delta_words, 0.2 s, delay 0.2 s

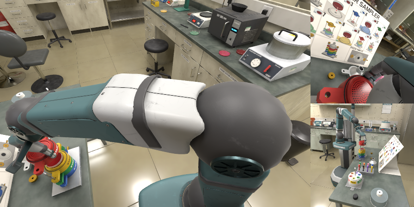R -363 436 187, 0 100 0, -97 0 26, 72, tips 15 6 125, 21 93 128, 4 92 126. Base. Head -10 48. Camera 1427, 0 74 67, 100 0 0

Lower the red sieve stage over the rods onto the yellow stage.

R right 1 down 11 cw 1 close 15t503541492i498482501m501480498 B500500500
